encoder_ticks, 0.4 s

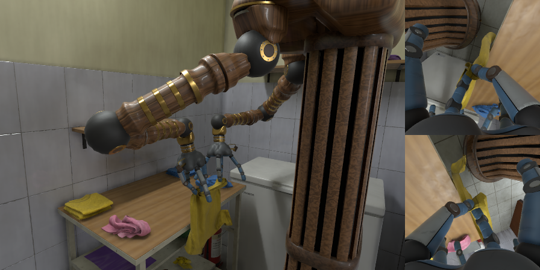R joints 55 63 -117 130 63 -82 -34, 379 -92 177, -17 16 -97, -40 89 21, 0, tips 0 -9 181, 116 0 177, 0 11 180, -124 0 174. L joints 56 64 -117 131 -116 81 140, 380 100 178, -17 -16 -97, 48 85 -22, 2, tips 0 10 181, 115 0 177, -1 -12 181, -116 0 177. Torso joints 527. Base. Camera -196 890 592, 57 -81 -17, -82 -58 3
2677,2764,716,3532,2768,1120,1664,0,0,-9,181,116,0,177,0,11,180,-124,0,174,2685,2775,712,3533,728,2970,3646,2,0,10,181,115,0,177,-1,-12,181,-116,0,177,527,0,0,2048

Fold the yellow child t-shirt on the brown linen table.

2677,2760,708,3521,2762,1127,1656,0,0,3,175,116,0,177,0,-3,173,-129,0,171,2685,2770,704,3522,721,2963,3640,0,0,-2,174,115,0,177,0,3,172,-115,0,177,527,0,0,2048
